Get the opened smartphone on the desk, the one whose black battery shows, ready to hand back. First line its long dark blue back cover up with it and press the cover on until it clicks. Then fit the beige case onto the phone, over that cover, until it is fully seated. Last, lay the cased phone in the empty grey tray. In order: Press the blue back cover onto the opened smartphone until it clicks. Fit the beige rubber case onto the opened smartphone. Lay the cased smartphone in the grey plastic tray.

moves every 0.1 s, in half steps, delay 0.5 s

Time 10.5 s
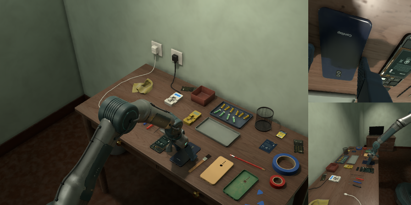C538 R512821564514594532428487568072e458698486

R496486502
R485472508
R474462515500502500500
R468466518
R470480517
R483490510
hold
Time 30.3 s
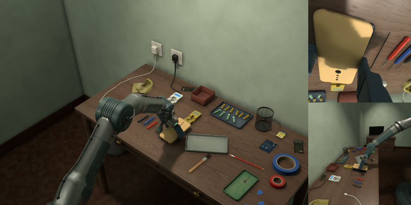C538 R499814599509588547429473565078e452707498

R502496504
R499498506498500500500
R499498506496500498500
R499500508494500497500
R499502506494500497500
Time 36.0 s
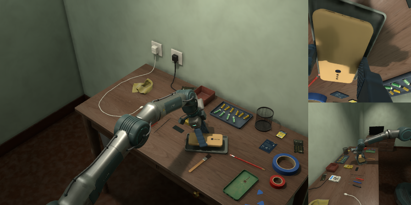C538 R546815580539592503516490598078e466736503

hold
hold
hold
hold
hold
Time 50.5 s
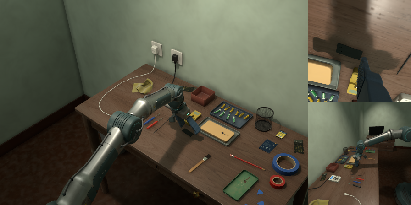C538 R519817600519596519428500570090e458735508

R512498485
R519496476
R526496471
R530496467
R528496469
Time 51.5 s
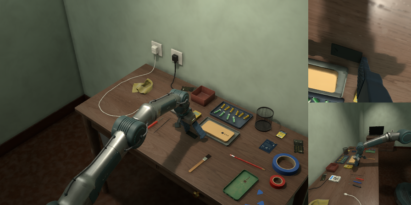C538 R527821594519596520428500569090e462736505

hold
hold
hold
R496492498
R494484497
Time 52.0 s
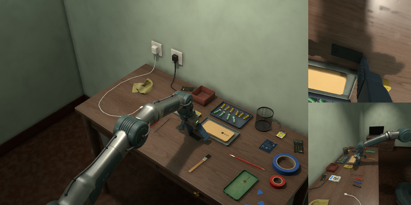C538 R529821592519596520428500569090e464735504

R489466493
R482446486
R469428476
R458418465
R449412458
R445414453500498500500
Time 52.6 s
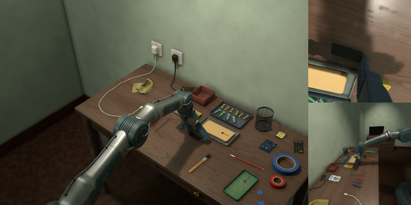C538 R528818592519596520428500569090e463732503

R452432462
R467454472498498502500
R486480486
R495492493
hold
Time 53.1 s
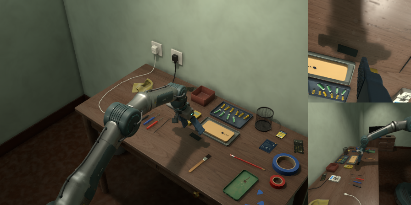C538 R517799584519596521428500569090e455706495

hold
hold
hold
R500498498
hold
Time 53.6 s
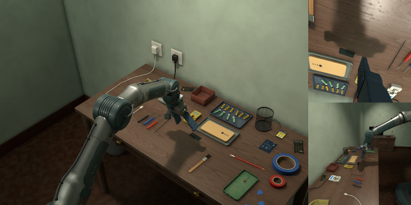C538 R513793580519596520427500568090e452700492

hold
hold
hold
hold
hold
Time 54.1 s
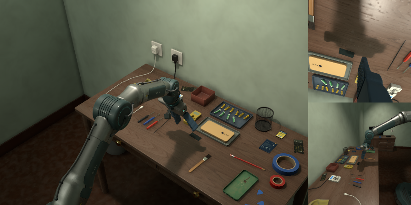C538 R513793580518596520427500568090e452700492

hold
hold
hold
hold
hold
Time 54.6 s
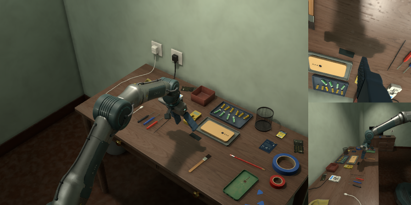C538 R513793580518596520427500568090e452700492

done
